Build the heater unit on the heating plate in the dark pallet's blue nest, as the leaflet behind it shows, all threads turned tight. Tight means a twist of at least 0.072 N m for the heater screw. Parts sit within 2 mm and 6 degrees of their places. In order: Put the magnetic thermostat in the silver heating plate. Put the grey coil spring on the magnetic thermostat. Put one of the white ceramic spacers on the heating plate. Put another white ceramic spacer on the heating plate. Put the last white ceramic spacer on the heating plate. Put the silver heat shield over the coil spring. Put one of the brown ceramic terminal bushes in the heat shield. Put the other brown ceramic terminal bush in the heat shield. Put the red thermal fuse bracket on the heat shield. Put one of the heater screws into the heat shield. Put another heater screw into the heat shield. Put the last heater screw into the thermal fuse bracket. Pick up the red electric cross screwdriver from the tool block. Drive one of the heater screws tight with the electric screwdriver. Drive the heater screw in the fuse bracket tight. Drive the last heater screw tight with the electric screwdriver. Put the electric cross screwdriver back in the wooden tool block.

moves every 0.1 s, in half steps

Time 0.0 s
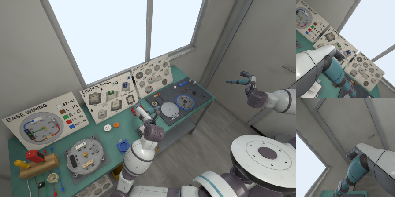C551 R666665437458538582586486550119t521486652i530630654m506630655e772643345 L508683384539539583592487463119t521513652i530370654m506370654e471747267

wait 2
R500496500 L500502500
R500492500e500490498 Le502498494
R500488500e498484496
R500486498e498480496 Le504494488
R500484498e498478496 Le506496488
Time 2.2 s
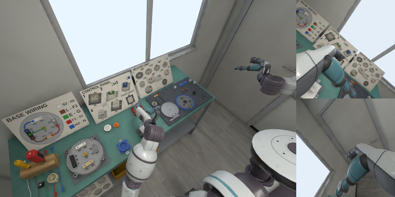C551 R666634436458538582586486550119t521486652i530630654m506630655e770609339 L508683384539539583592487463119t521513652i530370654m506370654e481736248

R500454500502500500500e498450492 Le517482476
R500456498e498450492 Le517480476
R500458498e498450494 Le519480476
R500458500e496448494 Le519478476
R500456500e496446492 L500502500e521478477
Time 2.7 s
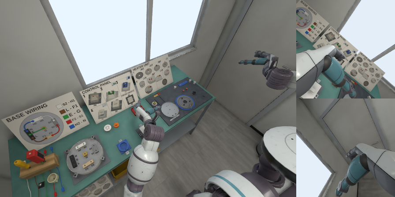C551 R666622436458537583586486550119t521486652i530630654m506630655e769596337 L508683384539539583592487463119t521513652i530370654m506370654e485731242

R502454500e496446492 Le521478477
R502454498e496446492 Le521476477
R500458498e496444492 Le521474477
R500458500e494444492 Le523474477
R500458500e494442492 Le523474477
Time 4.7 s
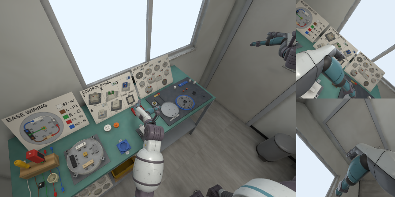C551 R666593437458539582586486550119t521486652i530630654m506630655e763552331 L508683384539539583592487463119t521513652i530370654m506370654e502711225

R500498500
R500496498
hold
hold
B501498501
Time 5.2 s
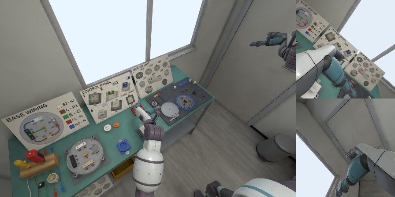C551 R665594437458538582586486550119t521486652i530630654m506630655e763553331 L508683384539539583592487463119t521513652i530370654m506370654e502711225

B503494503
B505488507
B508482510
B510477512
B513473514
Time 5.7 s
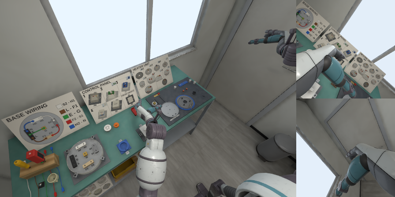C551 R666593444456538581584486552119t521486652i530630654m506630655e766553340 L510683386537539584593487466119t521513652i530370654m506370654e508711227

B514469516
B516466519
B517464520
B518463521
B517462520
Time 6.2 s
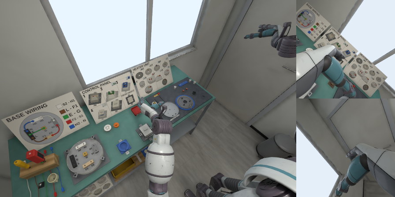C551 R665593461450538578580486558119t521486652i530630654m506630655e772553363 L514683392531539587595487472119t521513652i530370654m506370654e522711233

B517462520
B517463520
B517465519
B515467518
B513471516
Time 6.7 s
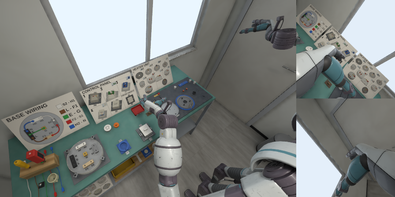C551 R664594478445538574576487563119t521486652i530630654m506630655e777553387 L518683399525539589597487479119t521513652i530370654m506370654e537710241

B511475514
B509480511
B507485508
B504491505
hold
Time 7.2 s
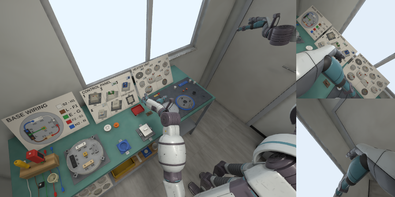C551 R664594485443538572574487566119t521486652i530630654m506630655e780553400 L520683402522539589597487482119t521513652i530370654m506370654e545710245

hold
hold
hold
hold
hold
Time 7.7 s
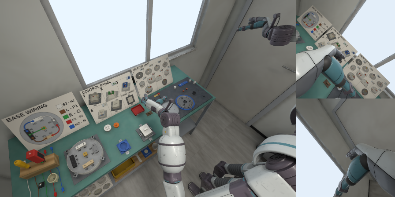C551 R663593484443538573574486566119t521486652i530630654m506630655e779553400 L519683401522539589597487482119t521513652i530370654m506370654e545710245

hold
hold
hold
hold
Li499500500m500508500
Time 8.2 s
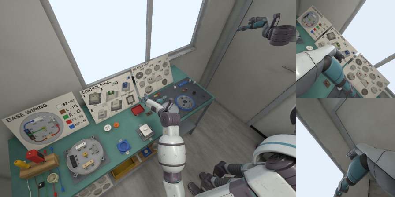C551 R663593484443538573574486566119t521486652i530630654m506630655e780553400 L520683401522539589597487482119t521513652i530370654m506370654e545710245

Li496500500m500532494
Li493500499m501561471
Li493500499m502562446
Lm502537453
Lm501512474
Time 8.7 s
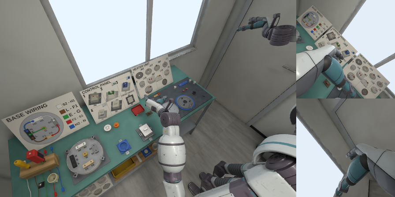C551 R663593484443538573574486566119t521486652i530630654m506630655e780553400 L520683401522539589597487482086t521514652i522371653m508444601e545711245

Lm501503491
Lm501501493
hold
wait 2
R500500500
Ri499500500m500492500
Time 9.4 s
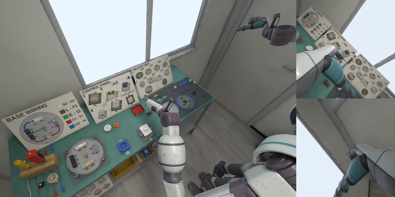C551 R663593484443538573574486566119t521486652i530630654m506630655e780553400 L520683401522539589597487482085t521514652i522371653m509445593e545710245

Ri496500500m500468494
Ri493500499m501439471
Ri493500499m502438446
Rm502463453
Rm501488474
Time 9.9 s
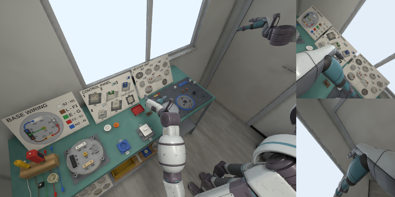C551 R663593484443538573574486566087t521486652i522629653m508557605e780553400 L520683401522539589597487482085t521514652i522371653m509445593e545710245

Rm501497491
Rm501499493
hold
hold
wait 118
R500504500498500502500
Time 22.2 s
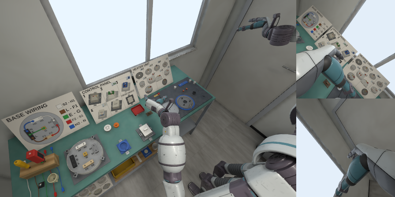C551 R663593484443538573574487566086t521486652i522629653m509555593e780553400 L520683401522539589597487482085t521514652i522371653m509445593e545710245

R502510500496500504500
R504516502492500506500
R506524504488500510500e512512502
R506532504484498514500e516516502
R506540502480498517500e520522505
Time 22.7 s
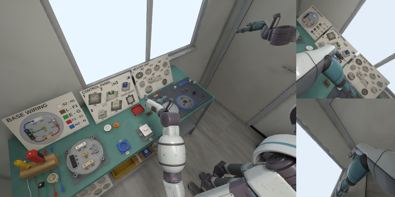C551 R664599485439540568574500567086t521486652i522629653m509555593e782555401 L519683401522539589597487482085t521514652i521371653m509445593e545711245

R506544500475500521500e524528507
R504552498469500525500e526534509
R502556496467498527500e530540509
R500558492465498531500e534544509
R498562488461500537500e534550511
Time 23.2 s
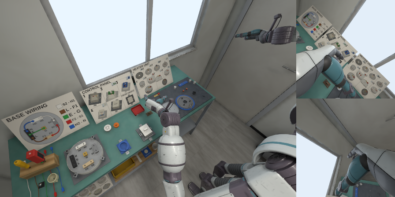C551 R664613483428541556569536562086t521486652i521629653m509555593e789565403 L520683401522539589597487482085t521514652i521371653m509445593e545710245

R492564484457502541500e534554513
R489560480453502543500e534558511
R483556476451502547500e536564511
R479550471449502553500e538570509
R475544467447504557500e540574507
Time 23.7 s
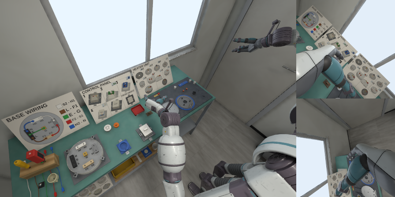C551 R659627477414528543544583534086t521486652i521629653m509555593e797580406 L519683401522539589597487482085t521514652i521371653m509445593e545710245

R471536467444506559500e534580511
R467528467440506561500e532590513
R465514469438508564500e530594511
R467504473436510566500e528598509
R471494479434512568500e524600507
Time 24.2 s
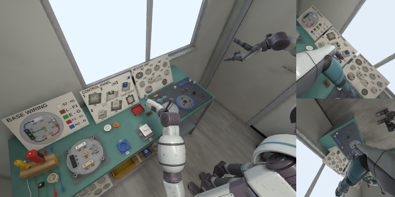C551 R651630469410500543491598481086t521486652i521629653m509555593e805601409 L519683402522539589597487482085t521514652i521371653m509445593e545710245

R474486487432514568500e518606508
R478480497430514568500e514614508
R484474508428516570500e510618506
R492478518424518570500e506620504
R499480528422518568500e500622502
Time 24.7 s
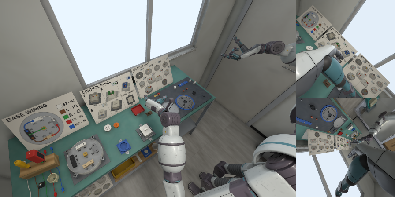C551 R647624471424484564437545437086t521486652i521629653m509555593e808626411 L520683401522539589597487482085t521514652i521371653m509445593e545710245

R505488536422518566500e492624502
R509494544422518564500e488624500
R511506550420518562500e484620498
R513522554418518560500
R513536556417518558500
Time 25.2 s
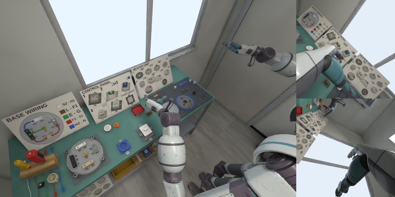C551 R651627485442502581425460447086t521486652i521629653m509555593e805654411 L520683401522539589597487482085t521514652i521371653m509445593e545711245

R511550554417516554500e466614493
R505562548417514550500
R499576542419512546500
R493582534419512544500e454600489
R485592524421510540500e452596487
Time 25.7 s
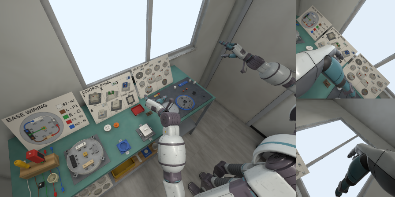C551 R651647495442538572450413506086t521486652i521629653m509555593e796679409 L520683401522539589597487482085t521514652i521371653m509445593e545711245

R478596511421508534500e450588487
R474602503423508528500e452580485
R478616499425510522500
R488632496430516516500
R496634490432518512500
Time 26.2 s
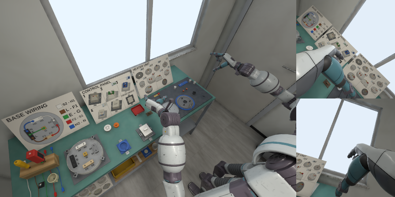C551 R646678494436564543472429565086t521486652i521629653m509555593e785699404 L520683401522539589597487482085t521514652i521371653m509445593e545710245

R498628482436518508500
R499618476440516506500
R497610470444516505500
R497600466450514505500
R495590462454512503500e477538473
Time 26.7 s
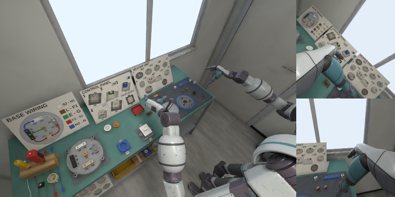C551 R645708486436575516487469594086t521486652i521629653m509555593e778712396 L520683401522539589597487482085t521514652i521371653m509445593e545710245

R497576464460510501500e479534477
R497564466466508499500e480526481
R497554468470506499500
R497542472476506499500
R497536478482504500500
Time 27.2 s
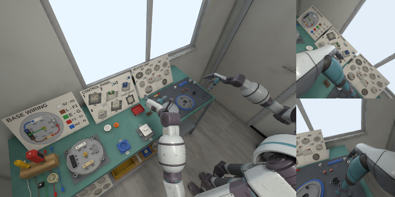C551 R644723476436577499493496600086t521486652i521629653m509555593e774719390 L520683401522539589597487482085t521514652i521371653m509445593e545710245

R498524486488502500500
R498512492492502500500
hold
hold
hold
hold
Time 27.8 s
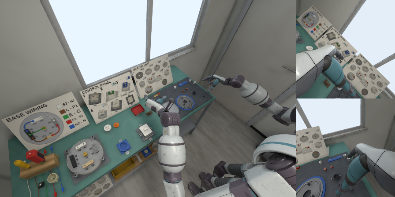C551 R644725475436576496494500600086t521486652i521629653m509555593e773720389 L520683401522539589597487482085t521514652i521371653m509445593e545710245

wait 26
L504524510494498502500t500499500i500508502
L505552520490496506500t500495501i500512502
L509578532484494510500t500492501i500513501
L511592538480492509500t500491501i500511500e521532543
L513600540478490509500t500490500i500510500e523532549
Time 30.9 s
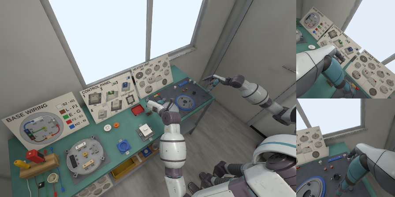C551 R644725475436577496494500600086t521486652i521629653m509555593e773720389 L521697407516549585599490487069t522506653i522386654m509445593e548716251

L513602540478490511500t500490500i500510500e525534551
L513602540478490511500t500489500i500511500e529534555
L513598542478490509500t500489500i500511500e529532559
L513590542478490507500t500489500i500511500e527528559
L511586538480492507500t499489500i500510500e525524557
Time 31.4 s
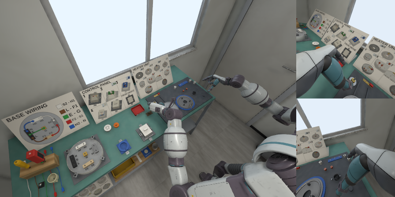C551 R644725475436577496494500600086t521486652i521629653m509555593e773720389 L524723417505566575600497496044t522489653i522403655m509445593e555724265

L509568534484494506500t500489500i501510500e521518549
L507550526488496504500t500490500i501511500e517512538
L504526514492496504500t500490500i501510500e509506524
Lt500490500i500504500
Lt500490500i500503500
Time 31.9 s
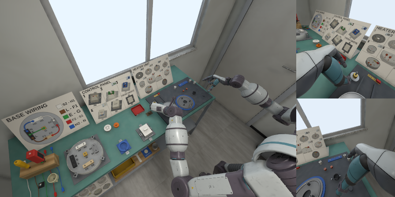C551 R644725475436577496494500600086t521486652i521629653m509555593e773720389 L525735423500573568600500500021t521473653i523418655m509445593e558726273

Lt501500500i500502500
L500500500t501493498i502512497m500500498
Lt500498500i500501500m499500500
Lt500496501m500500501
Lt499498501
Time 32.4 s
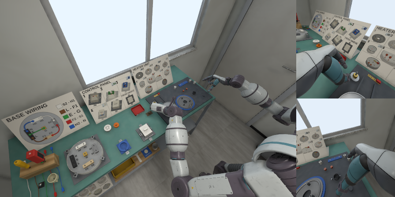C551 R644725475436576496494500600086t521486652i521629653m509555593e773720389 L525735423500573568600500500012t522466653i523422654m508445592e558727273

Lt500493499i501506499m500500499
Lt500499499i500499500m500501500
Lt500501500
Lm500500501
hold
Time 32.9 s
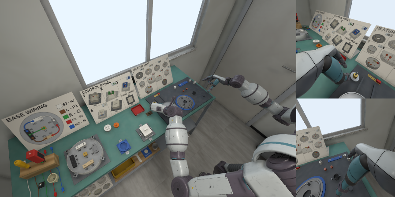C551 R644725475436576496494500600086t521486652i521629653m509555593e773720389 L525735423500573568600500500011t521464653i523420655m509446593e558727273

hold
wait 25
L500510518
L499522534500502498500
L501528548
L499528548502502500500
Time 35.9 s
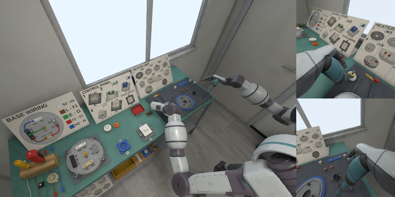C551 R644725475436577496494500600086t521486652i521629653m509555593e773720389 L525739430501573568600499499011t521464653i523420655m509446593e560727278

L501528544
L501526534e505502528
L501520530500500500500
L499518526
L500514516
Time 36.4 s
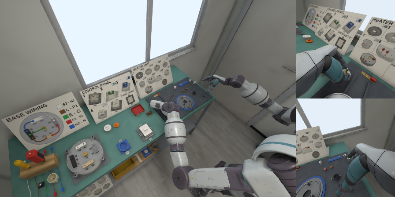C551 R644725475436577496494500600086t521486652i521629653m509555593e773720389 L525745438502573568600500498011t521465653i523420655m509446593e562728286

L500506506
hold
hold
hold
hold
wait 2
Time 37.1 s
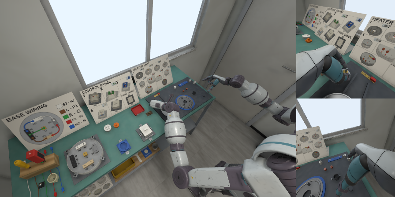C551 R644725475436576496494500600086t521486652i521629653m509555593e773720389 L525745438501573569600500498011t521465653i523420655m509446593e562728287

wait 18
Lt500498500i500501500
Lt500494500i500504500
hold
Lt500495500i501504500
Lt500496500i501504500
Lt500496500i501504500
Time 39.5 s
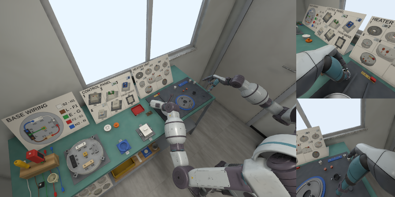C551 R644725475436576496494500600086t521486652i521629653m509555593e773720389 L525745438501573569600500498002t522458653i524425655m509446593e562728287

Lt500496500i500504500
Lt500496500i500504500
Lt500496500i500504500
Lt500499500i500501500
Lt500495498i501504498m500500498
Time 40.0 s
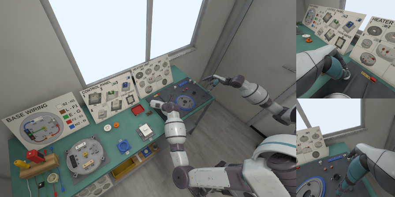C551 R644725475436576496494500600086t521486652i521629653m509555593e773720389 L525745438501573569600500498000t522454654i524429655m509446593e562728287

Lt501491497i502509497m500501496
L500496500t501489496i502511496
L500470500m500500496
L504442500t501489497m500500496
L526422503500504500500m500500496e486486514
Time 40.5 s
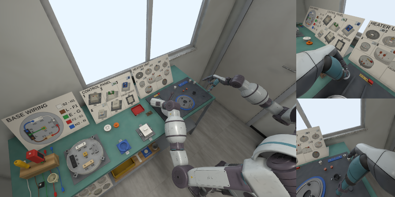C551 R644725475436576496494500600086t521486652i521629653m509555593e773720389 L526737438501572569600500498000t521453653i525430654m509446587e561728288

L554424505500506500500m500500496e490490516
L586448508500510500500e506502514
L606480511498512500500m500500496e522514513
L616498511498514500500e532520511
L618500511500514500500t503489496m500500497e534520511
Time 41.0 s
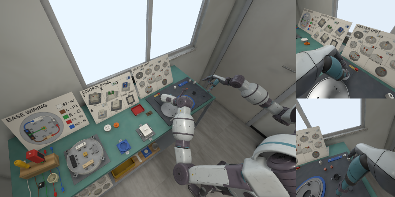C551 R644725475436576496494500600086t521486652i521629653m509555593e773720389 L550729441508573568599500489000t520453653i525430654m509446581e564729291

L618502509500514500500m500499497e536520513
L616500509500514500500e536518515
L616500511500514498500e536518519
L616500511500514498500e538516519
L616504511500514500500e540516519
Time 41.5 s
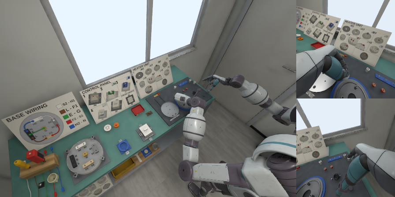C551 R644725475436577496494500600086t521486652i521629653m509555593e773720389 L580729443516573567597500477000t521453653i525430654m509445579e573734295

L608508511500512500500e540514517
L586530506500510498500e534516507
L558548503500508498500e526516493
L528556501e518514484
L510548502500502500500e512508484
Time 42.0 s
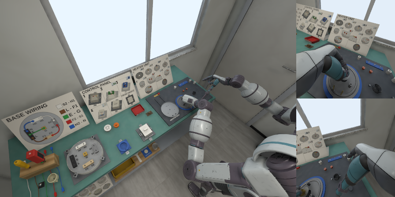C551 R644725475436576496494500600086t521486652i521629653m509555593e773720389 L597738445520573566596500471000t521453653i525430654m509445579e581738296

L500532500e504504488
L500512500t504489497m500499500
hold
hold
hold
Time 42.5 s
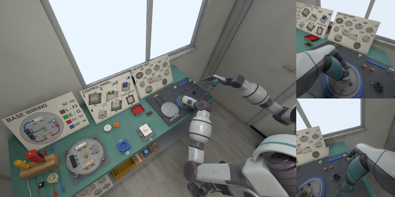C551 R644725475436576496494500600086t521486652i521629653m509555593e773720389 L597741445520573565596500471000t522453653i525430654m509444579e582738295

hold
hold
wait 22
Lt505489496i501509497
hold
hold
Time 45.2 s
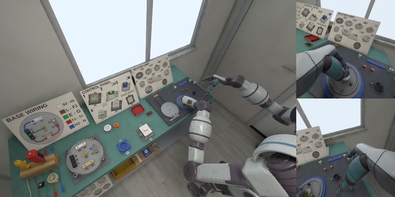C551 R644725475436576496494500600086t521486652i521629653m509555593e773720389 L597741445520573565596500471000t523453653i524430654m509444579e582738295

hold
hold
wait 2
Lt502489497
hold
hold
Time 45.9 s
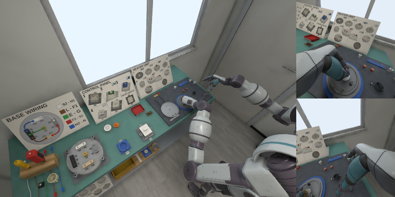C551 R644725475436576496494500600086t521486652i521629653m509555593e773720389 L597741445520573565596500471000t523453653i524430654m509444579e582738295

hold
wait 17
L498500500502500502500
L494502500504500506500
L494504500
L498508500
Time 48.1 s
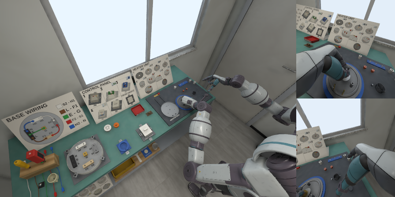C551 R644725475436576496494500600086t521486652i521629653m509555593e773720389 L596741445518572567596503471000t523453653i524430654m509444579e582738294

L500510500
L500500500t500489496
hold
hold
hold
